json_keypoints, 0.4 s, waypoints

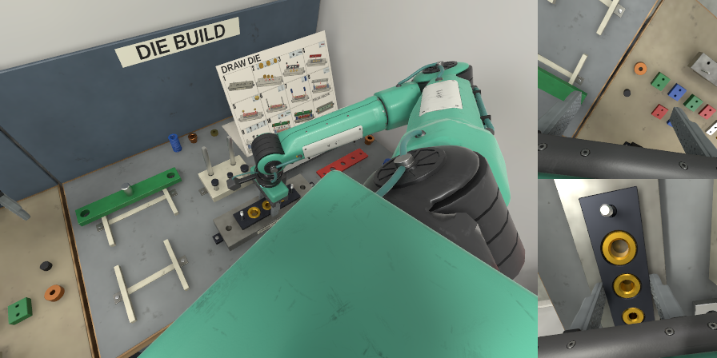R 378 -344 44, 0 1 -100, 97 -24 0, 54. L 600 141 254, 0 0 -100, -15 99 0, 110. Base. Head -47 53. Camera 106 -55 686, 41 -44 -80, -73 -69 0
{"right": {"points": [377.6, -345.2, 163.6, 341.8, -335.3, 43.7, 413.4, -353.1, 43.6]}, "left": {"points": [599.6, 140.4, 373.7, 589.6, 204.9, 253.9, 609.5, 76.5, 253.5]}, "base": [0.0, 0.0, 0.000], "head": [-0.816, 0.921]}

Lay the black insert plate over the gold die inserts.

{"right": {"points": [377.1, -345.0, 164.6, 334.8, -333.4, 44.5, 420.9, -354.8, 44.8]}, "left": {"points": [600.0, 140.5, 373.4, 590.6, 205.2, 253.6, 608.9, 76.5, 253.1]}, "base": [0.4, 0.0, 0.001], "head": [-0.813, 0.920]}
